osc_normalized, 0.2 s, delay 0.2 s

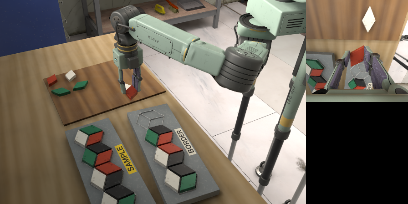R 675 1 101, 1 0 -100, -96 -28 0, 37. Camera 785 835 712, -17 -76 -63, -97 23 0

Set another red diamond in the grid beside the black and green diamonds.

[-0.098, 0.166, -0.012, 0.009, -0.011, -0.221, 1.00]
